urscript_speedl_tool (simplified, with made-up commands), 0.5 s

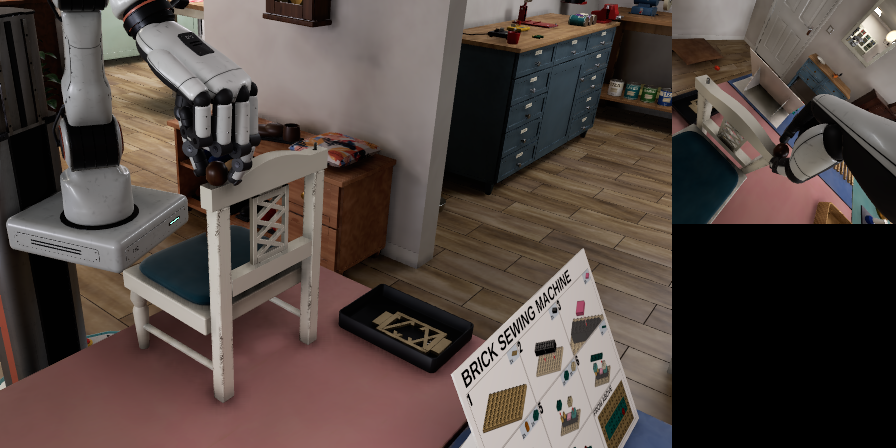R -146 316 818, 0 100 -1, 91 0 -41, 17, tips 23 40 177, 22 94 179, 9 64 104, -14 58 94, -30 57 83. Base. Camera 1460, 2 44 90, 100 -5 0

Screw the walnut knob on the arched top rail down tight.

speedl(in_tool([0.000, 0.000, 0.000, 0.00, 0.00, 0.00]), a=5)
rq_move(255)
set_thumb([-0.036, 0.027, -0.001])
set_index([0.034, -0.026, -0.002])
set_middle([0.000, 0.000, 0.000])
set_ring([0.000, 0.000, 0.000])
set_little([0.000, 0.000, 0.000])
set_base([0.000, 0.000, 0.000])
